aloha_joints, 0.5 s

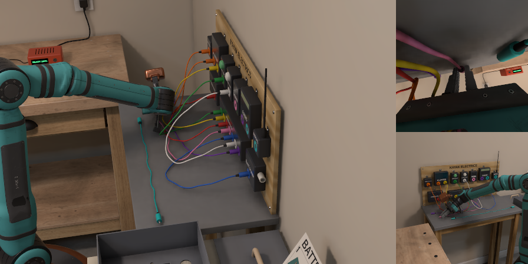R joints -39 1 119 66 56 -105, 443 524 15, -22 79 -57, -96 -27 0, 14. Camera 698 -1391 1088, -4 85 -52, 100 3 -3
[-0.678, 0.011, 2.072, 1.148, 0.973, -1.824, 0.13]

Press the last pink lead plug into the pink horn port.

[-0.689, -0.018, 2.066, 1.128, 0.979, -1.780, 0.00]
